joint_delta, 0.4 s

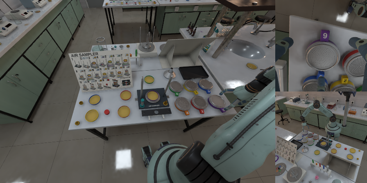R joints 64 35 96 11 46 -137, 221 -475 90, 1 0 -100, 40 92 1, 119, tips 0 -68 147, 59 34 147, -58 34 147. Torso joints 271. Base. Head -12 56. Camera 42 195 679, 55 -12 -83, -21 -98 0

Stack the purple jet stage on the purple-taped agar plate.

R477517492500486522501t500500500i500500500m500500500
